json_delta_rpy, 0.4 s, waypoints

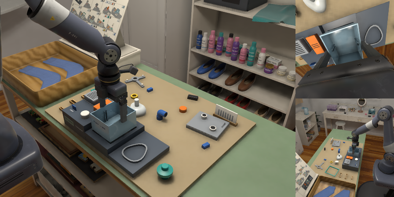R 409 -147 131, 0 0 -100, -2 -100 0, 99. Base. Camera -80 -790 716, 59 58 -56, 69 -72 -2

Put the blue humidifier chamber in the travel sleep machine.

{"arm": {"position": {"x": 0.4, "y": 0.1, "z": -10.0}, "grip": 0.86}}
